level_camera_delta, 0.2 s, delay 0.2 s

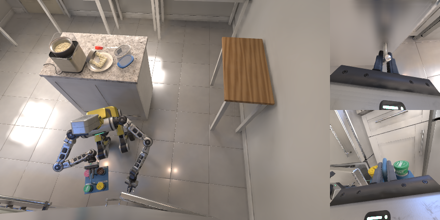R -680 1550 172, 16 0 -99, -99 0 -16, 12. L -390 1745 79, -31 68 -67, -91 0 42, 12. Base. Camera 2204, -3 89 46, 100 4 0

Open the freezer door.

R500498501499500500488 L546499610510508495488 B500500500
